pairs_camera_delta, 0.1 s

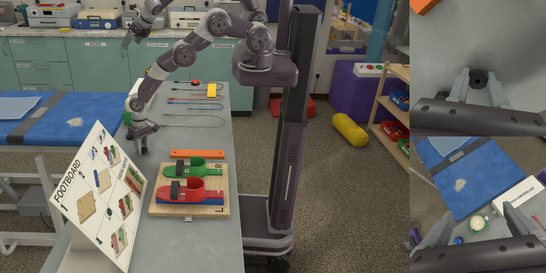R -342 -436 1552, -57 54 62, 44 -44 78, 91. L -268 58 1439, 0 87 49, -70 35 -62, 32. Base. Camera 1571, 0 -87 -49

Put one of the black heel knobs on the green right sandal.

R: position x=+0 y=+0 z=+0 | L: position x=+0 y=-15 z=-9 grip=-32 | base forward=+0 left=+0 turn_left=+0.0
